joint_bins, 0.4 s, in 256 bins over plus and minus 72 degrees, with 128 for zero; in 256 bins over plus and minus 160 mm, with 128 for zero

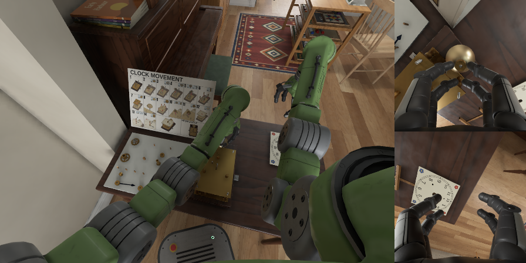R joints 35 22 65 24 57 -144 23, 520 -500 204, 0 0 -100, 100 0 0, 69, tips 18 -43 146, 18 43 147, -18 43 147, -18 -43 147. L joints -47 37 20 49 50 -135 -150, 466 -220 114, 0 0 -100, 37 -93 0, 23, tips 19 20 147, 18 -19 147, -18 -11 144, -18 11 144. Torso joints 703. Base. Camera 104 -18 758, 55 -12 -82, -21 -98 0

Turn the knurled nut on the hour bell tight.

128 128 128 128 128 128 128 141 128 128 128 128 128 128 128 128 128 128 128 128 129 134 133 111 120 140 206 57 128 128 128 128 127 128 128 123 129 128 133 129 128 128 128 128
